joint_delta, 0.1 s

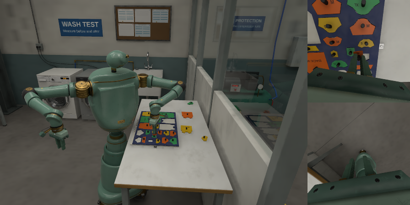R joints 73 99 -82 126 112 -92 -68, 300 -446 124, 0 0 -100, -83 -56 0, 26. L joints 93 48 -110 127 100 -88 -31, 349 187 70, 0 0 -100, 66 -75 0, 11. Torso joints 367. Base. Camera 1409 -444 827, -80 47 -39, 50 86 1

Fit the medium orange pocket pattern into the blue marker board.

R500500500500500501500500 L471431504457477513486489 B500500500
